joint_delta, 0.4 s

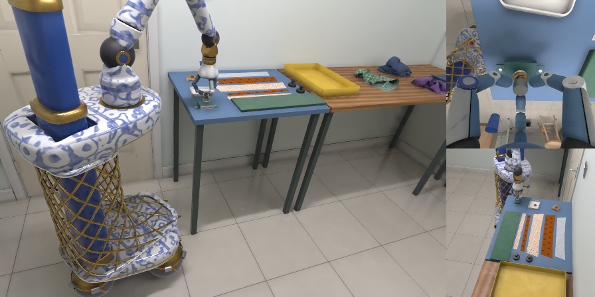R joints 17 28 4 121 -4 31 51, 438 -90 861, 0 -1 -100, 49 -87 0, 31, tips 0 -24 132, 20 12 133, -20 12 133. Torso joints 529. Base. Camera -520 -862 1404, 69 47 -56, 61 -79 10

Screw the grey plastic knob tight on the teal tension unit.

R608510629499379512063501t500501500i501500500m501499500 B500500500
